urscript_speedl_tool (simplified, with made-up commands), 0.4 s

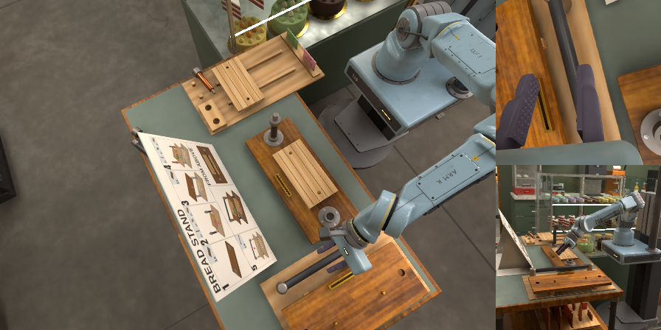R 152 730 12, -60 70 -39, -39 17 91, 37. Base. Camera 853, -5 95 32, 100 5 0

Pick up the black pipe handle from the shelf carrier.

speedl(in_tool([-0.041, -0.004, -0.008, -0.10, -0.07, -0.43]), a=5)
rq_move(124)
set_base([0.000, 0.000, 0.000])
